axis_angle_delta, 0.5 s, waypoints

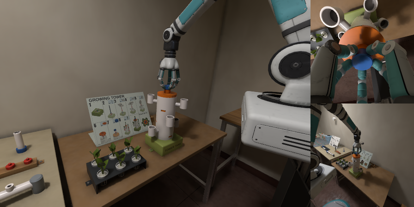R 527 -137 1118, 1 0 -100, -100 0 -1, 37, tips 0 -26 146, 25 -8 146, 16 21 146, -16 22 146, -25 -8 146. Base. Camera 199 564 1254, 47 -83 -30, -86 -51 5

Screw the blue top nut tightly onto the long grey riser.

position: 0.0 0.0 0.0; rotation: 0.00 0.00 1.00 27.0; gripper: 4.5; thumb: 0.0 -0.3 0.0; index: 0.3 -0.1 0.0; middle: 0.2 0.3 0.0; ring: -0.2 0.3 0.0; little: -0.3 -0.1 0.0
base: 0.0 0.0 0.0
